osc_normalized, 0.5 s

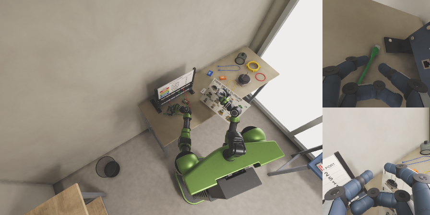R 574 -341 1236, 95 -27 -15, -30 -92 -24, 0, tips 0 -14 147, 12 22 147, -12 -22 98. L 697 106 891, 25 68 -69, 94 0 34, 0, tips 0 12 145, 12 -21 147, -12 22 97. Base. Camera -32 371 2552, 43 -11 -89, -34 -94 -5

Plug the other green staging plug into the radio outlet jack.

[-0.006, 0.004, 0.000, 0.000, 0.000, 0.000, 1.00, 0.000, 0.000, 0.000, 0.000, 0.000, 0.000, 0.000, 0.000, 0.000, 0.008, 0.039, -0.024, 0.000, 0.000, 0.000, 1.00, 0.000, 0.000, 0.000, 0.000, 0.000, 0.000, 0.000, 0.000, 0.000, 0.000, 0.000, 0.000]
